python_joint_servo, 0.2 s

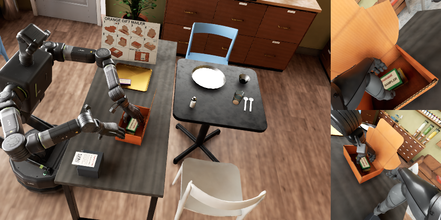R joints 112 54 -89 93 97 -59 11, 592 -216 174, 0 13 -99, 86 51 6, 96, tips 15 -12 123, 21 105 124, 4 107 125, -13 107 122, -28 104 102. L joints 102 10 -94 71 60 -68 63, 657 -19 62, 0 0 -100, -99 10 0, 68, tips 15 -5 124, 21 -88 125, 4 -88 125, -13 -89 121, -27 -87 110. Torso joints 172. Base. Camera 887 -1056 1385, -3 67 -74, 97 19 13
right.servo_j([1.955, 0.947, -1.552, 1.615, 1.692, -1.031, 0.185])
right.gripper.move(0.096)
right.move_thumb(0.015, -0.012, 0.123)
right.move_index(0.021, 0.105, 0.124)
right.move_middle(0.004, 0.107, 0.125)
right.move_ring(-0.013, 0.107, 0.122)
right.move_little(-0.028, 0.104, 0.102)
left.servo_j([1.783, 0.179, -1.635, 1.245, 1.050, -1.180, 1.092])
left.gripper.move(0.068)
left.move_thumb(0.015, -0.005, 0.124)
left.move_index(0.021, -0.088, 0.125)
left.move_middle(0.004, -0.088, 0.125)
left.move_ring(-0.013, -0.089, 0.121)
left.move_little(-0.027, -0.087, 0.110)
torso.move(0.172)
base.move(0.000, 0.000, 0.000)

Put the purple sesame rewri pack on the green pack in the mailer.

right.servo_j([1.953, 0.947, -1.553, 1.616, 1.690, -1.029, 0.186])
right.move_thumb(0.015, -0.012, 0.124)
right.move_index(0.021, 0.105, 0.125)
right.move_little(-0.028, 0.104, 0.103)
left.servo_j([1.857, 0.239, -1.609, 1.331, 1.113, -1.240, 1.073])
left.gripper.move(0.069)
left.move_thumb(0.015, -0.004, 0.124)
left.move_ring(-0.013, -0.088, 0.121)
left.move_little(-0.028, -0.090, 0.108)
torso.move(0.173)
